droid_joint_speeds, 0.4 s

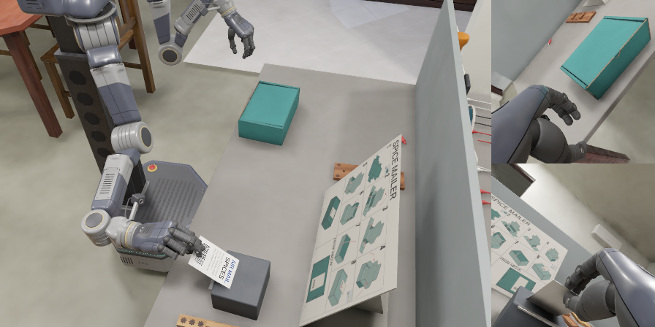R joints 58 36 31 54 79 -76 -95, 447 -654 138, 84 -10 -53, 53 -7 85, 0, tips 15 41 124, 23 52 125, 7 52 125, -10 42 56, -22 41 51. L joints 14 9 -3 130 22 -106 -24, 385 189 139, 0 0 -100, -91 43 0, 32, tips 15 -24 124, 24 -70 125, 6 -70 126, -9 -40 66, -21 -39 60. Torso joints 588. Base. Camera 656 -1137 942, -13 69 -72, 98 18 -1

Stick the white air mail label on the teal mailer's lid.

[-0.21, -0.26, 0.01, 0.50, 0.05, 0.02, 0.25, 1.00, 0.000, 0.000, 0.000, 0.000, 0.000, 0.000, 0.000, 0.000, 0.000, 0.000, 0.000, 0.000, 0.000, 0.000, 0.000, -0.04, 0.09, -0.04, -0.09, 0.01, -0.01, -0.04, 0.55, 0.001, 0.013, 0.000, 0.000, -0.015, 0.000, 0.000, -0.015, 0.000, 0.000, 0.000, 0.000, 0.000, 0.000, 0.000, 0.000, 0.000, 0.000, 0.000]
